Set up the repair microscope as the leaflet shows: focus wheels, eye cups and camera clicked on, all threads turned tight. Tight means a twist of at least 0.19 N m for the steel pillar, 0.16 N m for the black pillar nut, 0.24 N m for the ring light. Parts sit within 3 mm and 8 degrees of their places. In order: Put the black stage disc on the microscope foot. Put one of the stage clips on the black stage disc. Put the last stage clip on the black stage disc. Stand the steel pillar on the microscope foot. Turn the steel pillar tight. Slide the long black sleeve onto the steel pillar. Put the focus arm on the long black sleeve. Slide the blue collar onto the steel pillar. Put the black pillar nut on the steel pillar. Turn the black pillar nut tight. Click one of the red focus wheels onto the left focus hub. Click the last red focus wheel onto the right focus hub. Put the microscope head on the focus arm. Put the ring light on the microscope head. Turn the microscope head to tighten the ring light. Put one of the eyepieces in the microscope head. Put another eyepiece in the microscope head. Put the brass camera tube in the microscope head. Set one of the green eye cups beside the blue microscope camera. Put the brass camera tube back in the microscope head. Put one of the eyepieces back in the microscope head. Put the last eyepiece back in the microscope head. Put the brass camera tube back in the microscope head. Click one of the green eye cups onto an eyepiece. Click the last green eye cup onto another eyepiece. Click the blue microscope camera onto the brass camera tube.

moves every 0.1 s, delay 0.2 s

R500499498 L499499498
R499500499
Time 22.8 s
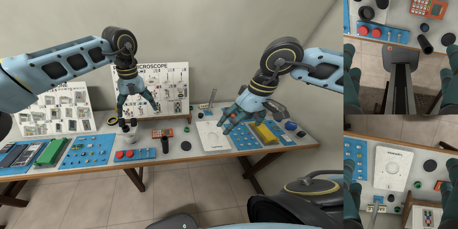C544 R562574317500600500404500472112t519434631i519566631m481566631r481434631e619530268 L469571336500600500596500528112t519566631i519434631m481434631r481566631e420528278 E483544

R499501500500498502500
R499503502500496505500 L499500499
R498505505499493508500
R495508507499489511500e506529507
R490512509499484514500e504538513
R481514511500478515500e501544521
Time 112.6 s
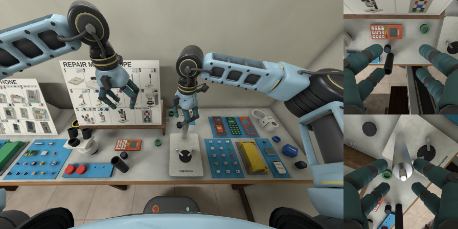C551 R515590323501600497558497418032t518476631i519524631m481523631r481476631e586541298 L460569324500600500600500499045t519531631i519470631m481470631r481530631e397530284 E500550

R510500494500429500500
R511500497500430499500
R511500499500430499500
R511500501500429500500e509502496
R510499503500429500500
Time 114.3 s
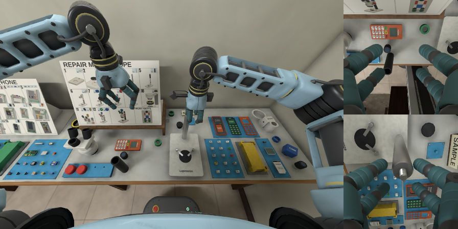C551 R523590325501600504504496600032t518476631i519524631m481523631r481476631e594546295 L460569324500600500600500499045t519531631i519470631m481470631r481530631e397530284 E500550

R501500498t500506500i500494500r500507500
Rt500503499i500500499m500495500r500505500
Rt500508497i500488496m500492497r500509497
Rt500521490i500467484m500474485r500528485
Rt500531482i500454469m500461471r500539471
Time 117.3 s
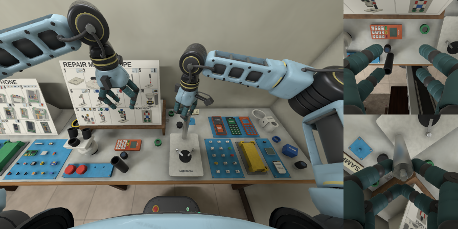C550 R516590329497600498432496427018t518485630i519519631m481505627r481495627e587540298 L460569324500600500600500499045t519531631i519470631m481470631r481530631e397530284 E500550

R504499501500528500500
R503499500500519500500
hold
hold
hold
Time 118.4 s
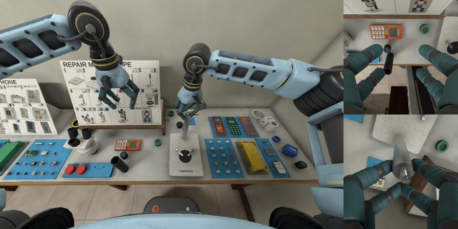C551 R518590330496600499406496467018t517485630i519519631m481505627r481495627e589539297 L460569324500600500600500499045t519531631i519470631m481470631r481530631e397530284 E500550

hold
Ri499459474
Ri499459474
Rt501520491i499467483m500481488r500519488 L500501498
Rt500507498i500488496m500493497r500507497 L497506491498500500500
Rt500499500i500501500m500501500r500499500 L493513481496500500500
Rt501497500i500503500m500503500r500497500 L486524466492500500500
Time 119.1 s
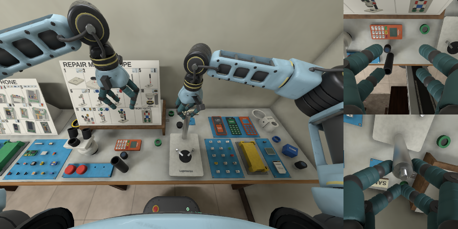C551 R518590330496600500404496474018t517485630i519519631m481505627r481495627e589539296 L460569324500600500600500499045t519531631i519470631m481470631r481530631e397530284 E500550

R500498499t501495500i500504500m500505500r500496500 L481533455487500500500
R500490499t501492500i500507499m500512502r500488502 L478541447483500500500
R501479499i500505500m500513503r500486503 L477545445480499500500
R501463499t501497500i500501500m500511503r500488503 L478549448480499500500
R502453499i500498500m500507502r500492502 L481551454482500500500e484521480
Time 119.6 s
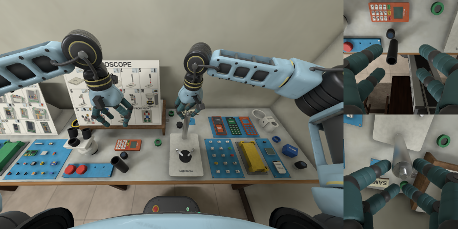C551 R518589330496600500403496475030t518479631i519524631m481512628r481489628e589538296 L454580310500599486600500499045t519531631i519470631m481470631r481530631e389536278 E500550

R501454498m500505501 L487546467487500500500
R501464498 L493536481492500500500
R501479499r500498500 L498522491
hold
R501497499
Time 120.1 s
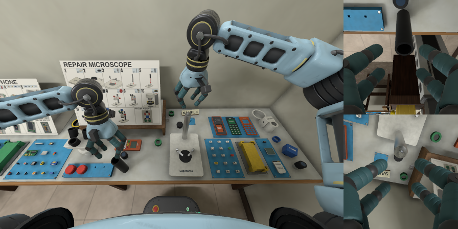C550 R519572330496600500403496475033t519476631i519525631m481523631r481477631e588531296 L446601292500593464600500500045t519531631i519470631m481470631r481530631e383545270 E500550

hold
hold
L502501501
L503505502
L505511503
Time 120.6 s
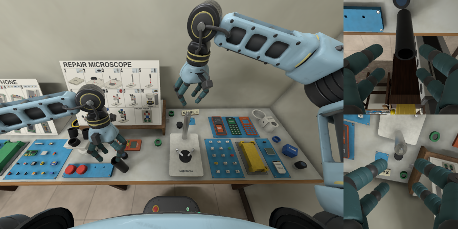C550 R519569330496600500403497475033t519476631i519525631m481524631r481475631e587530295 L446604291500593463600500500045t519531631i519470631m481470631r481530631e383546270 E500550

L505515503
L505518502500500500500
L503518501
L502514500
L501509500
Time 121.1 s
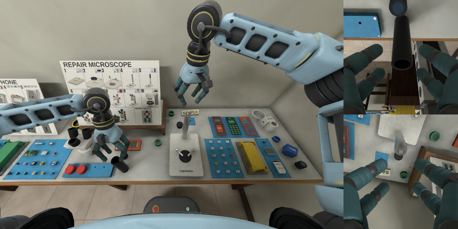C550 R519569330496600500403497475033t519476631i519525631m481524631r481475631e587530295 L448609293500593462600500500045t519531631i519470631m481470631r481530631e384548272 E500550

hold
hold
hold
Lt500494500i500505500m500505500r500494500
Lt500488500i500511500m500511500r500488500
Lt500488500i500511500m500511500r500488500
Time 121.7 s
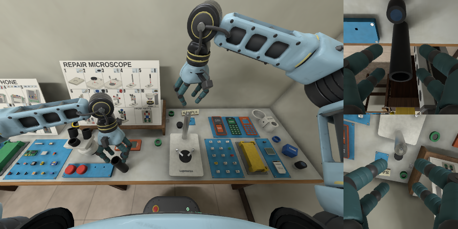C550 R519569330496600500403497475033t519476631i519525631m481524631r481475631e587530295 L448613293500593462600500500045t519531631i519470631m481470631r481530631e385549273 E500550

Lt500489500i500511500m500511500r500489500
Lt500495500i500504500m500499500r500500499
Lt500496500i500504500r500501499
Lt500499500i500501500m500504499r500494499
Lt500495498i500508498m500513497r500486497
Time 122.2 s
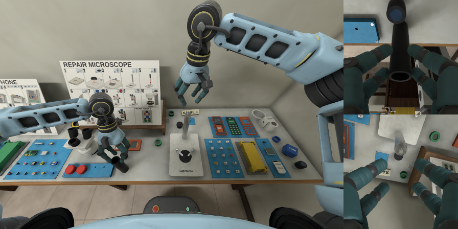C550 R519569330496600500403497475033t519476631i519525631m481524631r481475631e587530295 L448613293500593463600500500017t519516631i519482631m481477632r481523632e384549273 E500550

Lt500490496i500515494m500521494r500478493
Lt500487494i500520491m500526490r500474489
Li500514493
Lt500497498i500505497m500521492r500478491
R502500498 Lt500504502i500496502m500511497r500488497
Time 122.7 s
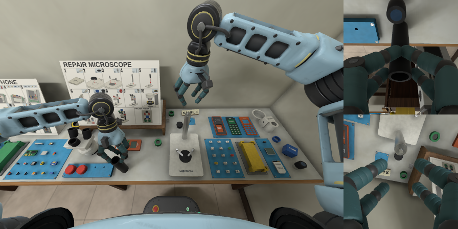C550 R519569330496600500403497475033t519476631i519525631m481524631r481475631e587530295 L448613293500593463600500500000t519506628i519495627m481477631r481521632e385549273 E500550

R509500491 Lt500507502i500491503m500507498r500493498
R518499481500498500500 L500498499t500506502
R531498466500495499500 L501489498t500498499i500502499m500515496r500484495
R542498453500493498500 L502476499500499500500t500490496i500514494m500524491r500476490
R550499446500492497500 L508459502501495501500t500489495i500516493m500526490r500474489
R550499445499492497500 L516446506502489502500t500493497i500511495e506479507
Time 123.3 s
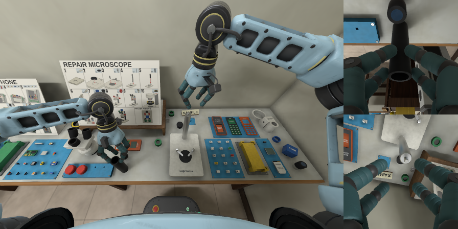C551 R524569324496600500404497473033t519476631i519525631m481524631r481475631e594531292 L448612293500593463600500500008t519512629i519488629m481477631r481521632e385549273 E500550

R543499454499493498500 L529442513504481503500t500501500i500500499m500517495r500483494
R532499465e526504472 L541443519504473503500t500507503i500491503m500507498r500493498
R518500480498498499500e515501483 L550447524505466502500i500491503
R508500491 L554451526505461501500t500502501i500496502m500511497r500489497
R502500497499499499500 L556453527504458500500t500494497i500508496m500520493r500480493
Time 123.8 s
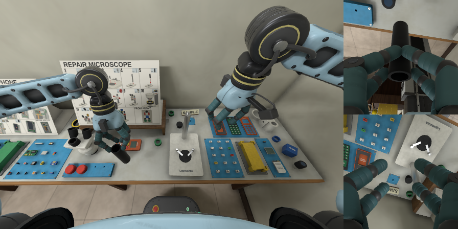C550 R542569304499600501407499463033t519476631i519525631m481524631r481475631e612534278 L456590298505594467598502520000t519509628i519493627m481477632r481521632e388540277 E500550

R500499498 L557455526503456499500t500489495i500516492m500526490r500474489
L558455526502456498500i500514493m500526490
L558455526501456496500i500509496e537469514
L558455527500457495500t500501501i500499501m500517495r500484495
L558456528499459494500t500507503i500490504m500507498r500493498
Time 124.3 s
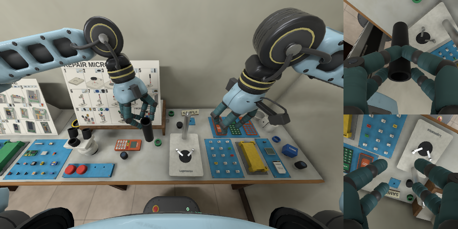C550 R544569301500600500408500462033t519476631i519525631m481524631r481475631e614533275 L481570309520596481568501574000t519506627i519495626m481477631r481520631e402528287 E500550

L559461528499464494500
L558469527498470494500t500502501i500496501m500511497r500489497
L545488520499478495500t500494497i500509496m500520493r500481492
L529505513499486496500t500489495i500516492m500526490r500474489
L513510506500492497500i500514494m500526490
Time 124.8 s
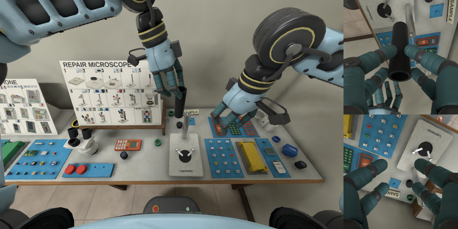C550 R544569301500600500408500462033t519476631i519525631m481524631r481475631e613533275 L507552322533594495516500599009t519512630i519487629m481476631r481521632e421516292 E500550

Li500508496
Lt500501501i500499501m500517495r500484495
Lt500507503i500490504m500507498r500494498
L500500499
Lt500502501i500497501m500512497r500488497
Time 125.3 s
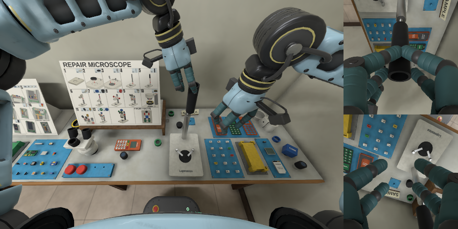C551 R544569301500600500408500461033t519476631i519525631m481524631r481475631e614533275 L515553326537593498503501600000t519507628i519494626m481477631r481520631e426516293 E500550

Lt500493497i500510496m500521493r500479493
L498500499t500489495i500516492m500526490r500474489
L497501499i500514493
L497502499t500497498i500506497m500523492r500478491
L496504499t500504501i500496502m500513496r500488496
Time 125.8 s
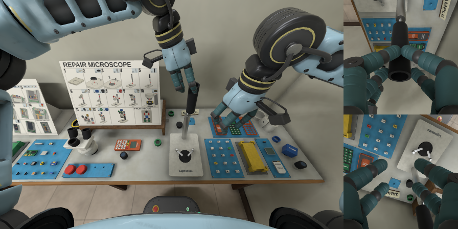C550 R544569301500600500408500462033t519476631i519525631m481524631r481475631e613533275 L515554326537593499503500600000t519507628i519494626m481477631r481520632e426516294 E500550

L496505499t500507503i500490504m500507498r500493498
L497508499r500493498
L498510499t500499500i500501500m500515496r500486496
L499511499t500491496i500513494m500523492r500477491
L499510499500500501500t500489495i500516492m500526490r500474489
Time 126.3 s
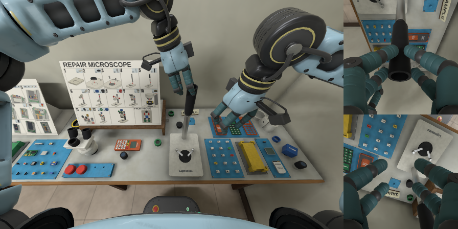C550 R544569301500600500408500461033t519476631i519525631m481524631r481475631e613533275 L514556326538593499503500600009t519512630i519488629m481476631r481521632e425517294 E500550

L499508499i500512494
L500505499t500500501i500501500m500518494r500483494
L500503499t500507503i500491504m500507498r500493498
Li500491503
Lt500503501i500495502m500510498r500490497
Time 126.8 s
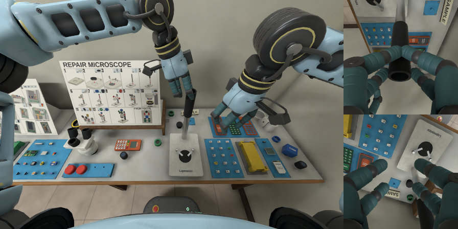C550 R544569301500600500408500462033t519476631i519525631m481524631r481475631e613533275 L514560326537593498503500600000t519507628i519495626m481477631r481520632e425518294 E500550

Lt500494497i500507496m500519494r500481493
Lt500489495i500516492m500526490r500474489
Lt500490495m500526490
Lt500496498i500507497m500523491r500478491
Lt500503501i500496502m500513496r500488496
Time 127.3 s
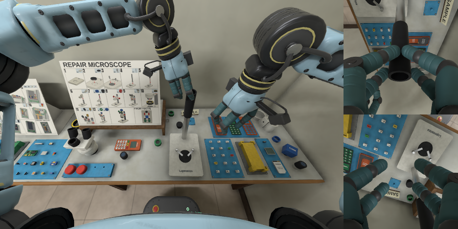C550 R544569301500600500408500461033t519476631i519525631m481524631r481475631e613533275 L514561326537593498503500600000t519507627i519494626m481477631r481520631e425518294 E500550

Lt500507503i500490504m500507498r500493498
L498499499i500491503r500493498
Lt500499500i500501500m500515496r500486496
Lt500491496i500513494m500523491r500477491
Lt500489495i500516493m500526490r500474489
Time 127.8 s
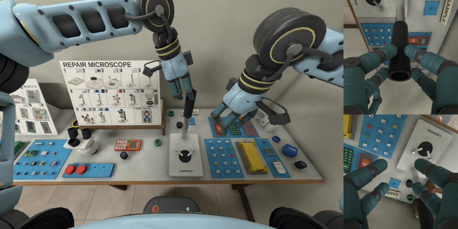C550 R544569301500600500408500461033t519476631i519525631m481524631r481475631e613533275 L514561326537593498503500600009t519512630i519487629m481476631r481521632e425518294 E500550

hold
Lt500500501i500501500m500518495r500482494
L500501498t500507503i500491503m500507498r500493498
L500505498i500491503
L499512498t500504501i500494502m500509498r500491498
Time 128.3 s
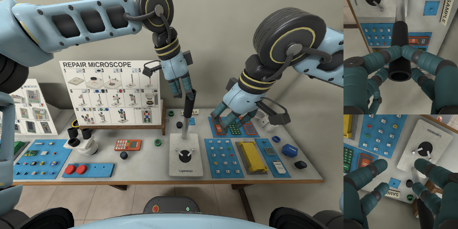C550 R544569301500600500408500461033t519476631i519525631m481524631r481475631e613533275 L514561326537593498503500600000t519508628i519494627m481477631r481520631e424518294 E500550

L499521499t500495497i500506497m500518494r500482493
L499529499t500488495i500516493m500527490r500474489
L499535499i500515493m500526490e499509504
L499537499t500494498i500510496
L499539499t500499500i500502500m500519494r500482494
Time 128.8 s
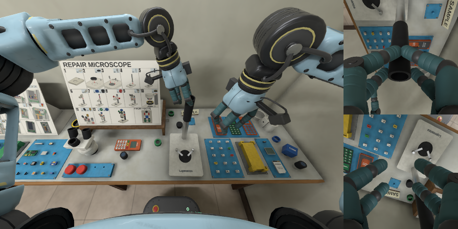C550 R544569301500600500408500461033t519476631i519525631m481524631r481475631e613533275 L514569326537593498503501600000t519506627i519494626m481477631r481520631e424520295 E500550

L499539498t500506502i500492503m500509498r500492498
L499539499t500507502i500491503m500507498r500493498
L499540499t500504502i500494502m500509498r500491498
L499540499t500496498i500506497m500518494r500482493
L499539499t500489495i500516492m500527490r500474489
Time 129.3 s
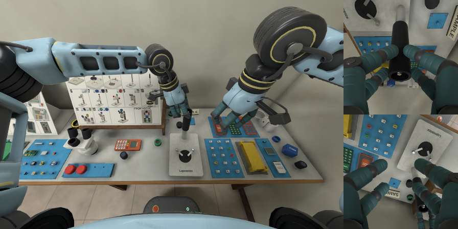C550 R544569301500600500408500462033t519476631i519525631m481524631r481475631e613533275 L514586326537593498503501600008t519512629i519488629m481476632r481521632e423526298 E500550

L499537499500500501500i500515493r500475489
L499533498t500495498i500508497m500524491r500477491
L499527499t500503502i500497502m500514496r500487496
L499520499t500507503i500490504m500507498r500494498
L499512499i500491503
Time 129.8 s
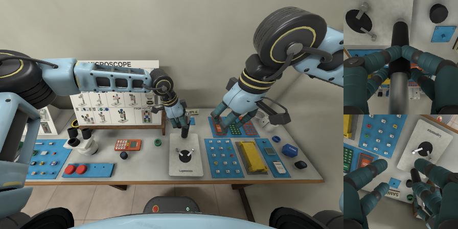C550 R544569301500600500408500461033t519476631i519525631m481524631r481475631e613533275 L514603326536593498503501600000t519507627i519495626m481477632r481520631e424532300 E500550

Lt500500499i500499500m500514496r500487496
L499501499t500492496i500512494m500523492r500478491
Lt500489495i500517492m500526490r500474489
Lt500492497i500513494
Lt500496499i500506497m500524491r500477491
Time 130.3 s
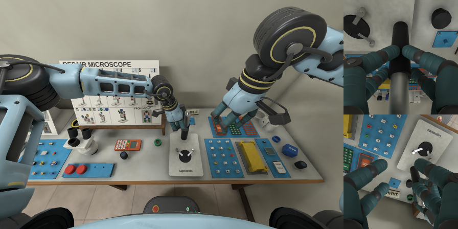C550 R544569301500600500408500461033t519476631i519525631m481524631r481475631e613533275 L514607326536593498503501600000t519507627i519494627m481477631r481520631e425535301 E500550

Lt500503502i500496502m500514496r500487496
R503501501t500490500i500509500m500510500r500490500 Lt500505502i500493502m500511497r500490497
R511504504500501500500t500488500i500511500m500512500r500488500 Lt500511502i500488503m500505498r500496498
R524509510500502500500r500490500 L498496499t500517502i500482503m500498499r500505499
R539516517500503500500 L495487499t500518502i500481503m500494500r500508500
R552521523500504500500 L492473499m500494500r500508500
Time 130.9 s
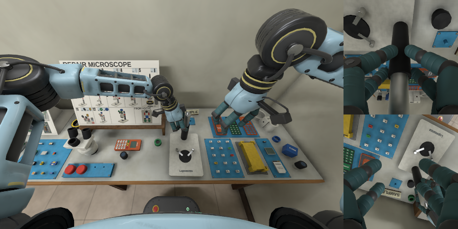C550 R547570302500600500407500462050t519466631i519533631m481533631r481467631e614534274 L514607326536593498503501600013t519515630i519486629m481476631r481521631e425535301 E500550

R560524526500504500500 L491455499t500505500i500493501
R564525527501505499500 L492441499m500498500
R565526527501506499500 L495433499r500501500
R565526528501507499500 L498436499e499475490
R565526528501507498500 L500448498
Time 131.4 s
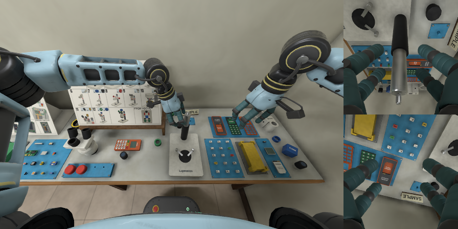C550 R571580313499600499405498468056t519464631i519536631m481536631r481464631e623543262 L510591326536593499503500600042t519529631i519471631m481470631r481530631e421529298 E500550

R565526528501507498500 L501463498
R565526528501507498500
R565526529501507499500 L500492499
R564526529501507499500 L499498499
R564526529501506499500
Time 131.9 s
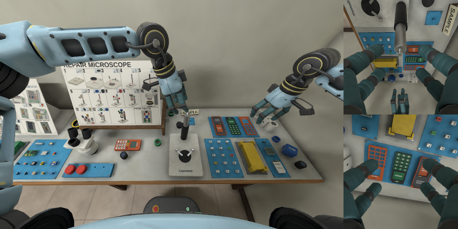C550 R600592325499600499402499478056t519464631i519536631m481536631r481464631e626548255 L511573326536593498503501600043t519529631i519471631m481470631r481530631e421522295 E500550

R564527528501506498500e493501519 Le502501501
R562530527501506498500
R557534525502505498500
R547537521502504498500
R531535513
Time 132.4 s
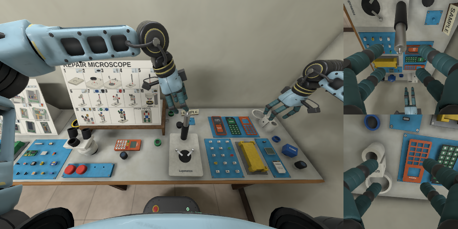C550 R628605338498600499401498487056t519464631i519536631m481536631r481464631e624549261 L511573326536593498503501600043t519529631i519471631m481470631r481530631e421521295 E500550

R516528507501502498500
R506516502
hold
R499500500
hold
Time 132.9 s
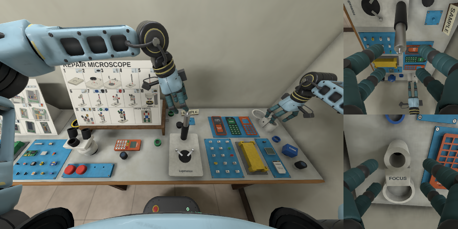C551 R639617342500600499400500490056t519464631i519536631m481536631r481464631e620553269 L511573326536593498503501600043t519529631i519471631m481470631r481530631e421521295 E500550

hold
hold
hold
R497498499
hold
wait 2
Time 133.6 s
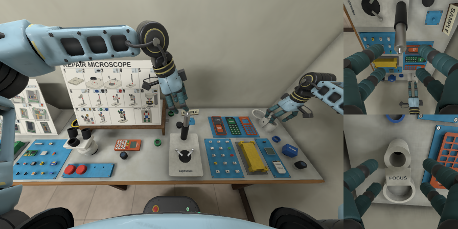C551 R639617343500600500400500491056t519464631i519536631m481536631r481464631e620553269 L511573326536593498503501600043t519529631i519471631m481470631r481530631e421521295 E500550

R500501500
R500505501
R501511502
R502516502
R501518501
R500518501501501500500
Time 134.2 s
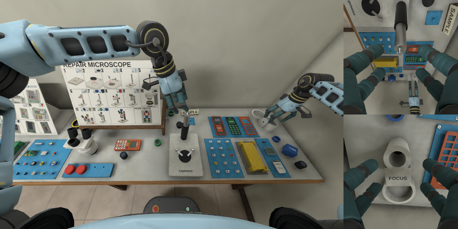C550 R640619343500600500400500491056t519464631i519536631m481536631r481464631e619553270 L511573326536593498503501600043t519529631i519471631m481470631r481530631e421521295 E500550

R500514499
R499509499
R499504499500500500500
hold
hold
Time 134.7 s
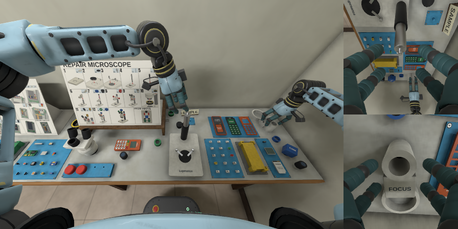C551 R640627344500600500400500491056t519464631i519536631m481536631r481464631e618556272 L511573326536593498503501600043t519529631i519471631m481470631r481530631e421521295 E500550

hold
R499498498t500505500i500495500m500495500r500505500
hold
Rt500505500i500495500m500495500r500505500
Rt500505500i500495500m500495500r500505500
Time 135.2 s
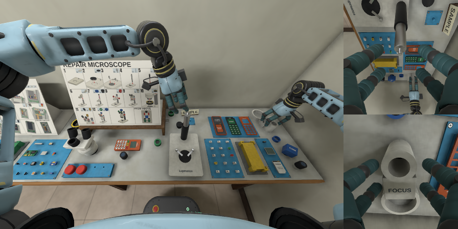C551 R640627344500600500400500491051t519466631i519534631m481534631r481466631e618556272 L511573326536593498503501600043t519529631i519471631m481470631r481530631e421521295 E500550

Rt500505500i500495500m500495500r500505500
Rt500501500i500495500m500495500r500505500
Rt500499500i500495500m500496500r500499500
Rt500501500i500499500m500499500r500501500
Rt500512498i500485496m500485497r500517496
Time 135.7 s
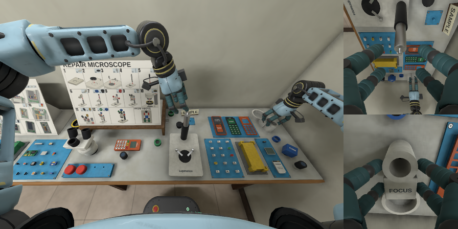C551 R640627344500600500400500491040t519471631i519527631m481528631r481471631e618556272 L511573326536593498503501600043t519529631i519471631m481470631r481530631e421521295 E500550

Rt500522493i500471488m500471489r500533488
Rt500527489i500461480m500461481r500541480 L497499499
Rr500539481 L488499498500500501500
Rt500525490 L475498498501500503500
L456497497501500508500
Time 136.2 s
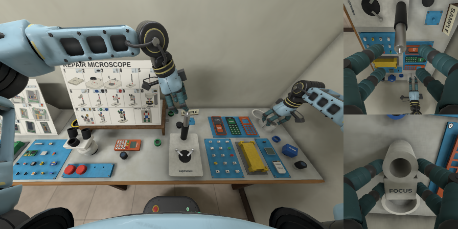C551 R640627344500600500400500491035t519474630i519525631m481526631r481473631e617556272 L510573326536593498503501600043t519529631i519471631m481470631r481530631e420521295 E500550

R498497499 L440495497501500512500
R498488499 L430494496500500516500
R497476499500499500500 L426494496500500518500
R491459497500494500500 L425494495500500519500e474494478
R482446495500487500500 L428494495500500517500e476496478
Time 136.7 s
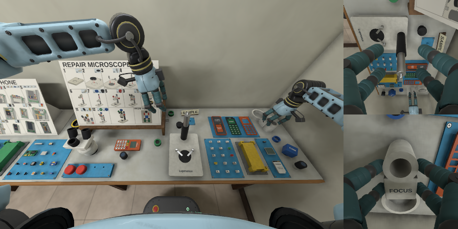C551 R640625344500600500400500491035t519474630i519526631m481526631r481473631e618556272 L488571325522598500503500600043t519529631i519471631m481470631r481530631e410520289 E500550

R465444491501477499500 L440495495500500513500
R449449488501469500500 L455496496500500509500
R439457486500462500500 L473498497
R436463486500458500500 L487499499500500503500
R437469486500456500500e501491497
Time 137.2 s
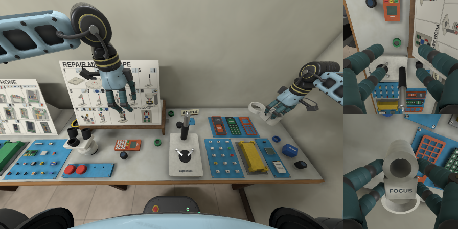C550 R627605342500600500407500463035t519474630i519526631m481527631r481473631e622550265 L461569325502600500503500600043t519529631i519471631m481470631r481530631e398520280 E500550

R439472486500456501500e499491502
R442474487500456501500e497492506
R443474487499456501500e495492509
R445475488500455501500
R446475488500455501500
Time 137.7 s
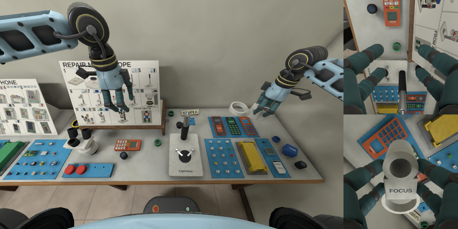C551 R601593337501600500450501414035t519474630i519526631m481527631r481473631e623546263 L460569325500600500503500600043t519529631i519471631m481470631r481530631e398520279 E500550

R446476488500455501500
R446476487499456500500
R446476488500456500500
R446475488500456501500
R446475488500456501500
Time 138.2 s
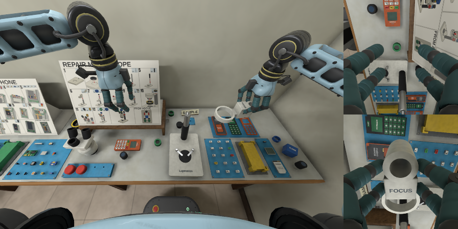C551 R578582332501600500515500401035t519474630i519526631m481527631r481473631e620543269 L460569325500600500503500600043t519529631i519471631m481470631r481530631e398520279 E500550

R445475487499456501500
R443474487499456501500e474485527
R441473486500456500500e470483528
R437472486500456501500e465478527
R433473485500457501500e459474526
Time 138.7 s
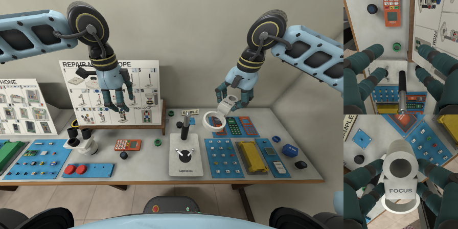C551 R554572328501600500574500432035t519474630i519526631m481526631r481473631e611538279 L460569325500600500503500600043t519529631i519471631m481470631r481530631e398520279 E500550

R431478484499461501500e455477525
R433486485499466500500e453483524
R449500488500475501500
R469511492500483501500
R487512496
